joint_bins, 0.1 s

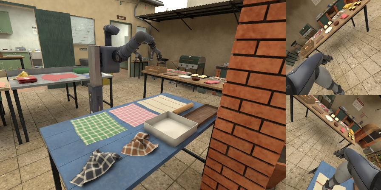R joints 11 121 8 126 103 -58 41, 434 -332 396, -1 0 -100, 100 0 -1, 96, tips 15 -12 123, 21 106 124, 4 106 125, -13 107 122, -28 104 102. L joints 95 29 -75 111 63 -98 77, 528 57 336, -1 0 -100, -100 0 1, 96, tips 15 12 123, 21 -106 124, 4 -106 125, -13 -107 122, -28 -104 102. Torso joints 723. Base. Camera -739 -1441 529, 64 70 -32, 75 -66 4

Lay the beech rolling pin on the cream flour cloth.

123 129 130 126 128 130 128 255 128 128 128 128 128 128 128 128 128 128 128 128 128 128 128 127 128 127 125 127 130 126 255 128 128 128 128 128 128 128 128 128 128 128 128 128 128 128 128 127 128 127
